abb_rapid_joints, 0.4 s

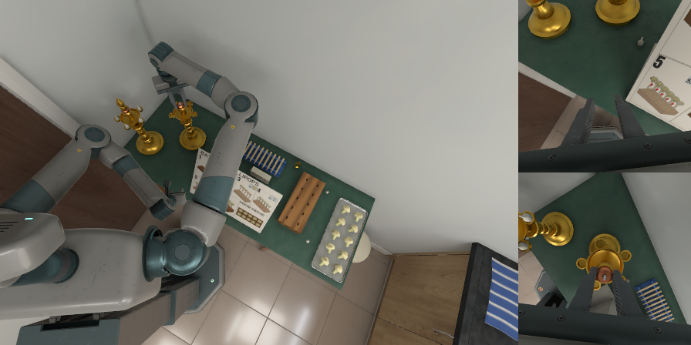R joints 96 26 -95 80 95 -88 34, 697 -141 328, 0 0 -100, 36 -93 0, 31. L joints 73 -11 -124 119 42 -98 146, 370 -88 86, 50 4 -87, 8 -100 0, 39. Torso joints 845. Base. Camera 51 -370 1227, 33 -10 -94, -6 -99 9
T_ROB_R: MoveAbsJ [95.5,25.6,-94.9,80.5,95.1,-88.3,33.6], vmax, fine, tool0;
T_ROB_R: g_MoveTo 30.6;
T_ROB_L: MoveAbsJ [73.3,-11.2,-123.8,119.4,42.3,-98.3,145.7], vmax, fine, tool0;
T_ROB_L: g_MoveTo 38.6;
Set_torso [845.3];
Set_base [0.0,0.0,0.0];

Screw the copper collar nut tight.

T_ROB_R: MoveAbsJ [97.1,25.5,-97.3,80.5,96.9,-86.8,96.2], vmax, fine, tool0;
T_ROB_R: g_MoveTo 0.0;
T_ROB_L: MoveAbsJ [73.3,-11.2,-123.7,119.4,42.3,-98.3,145.8], vmax, fine, tool0;
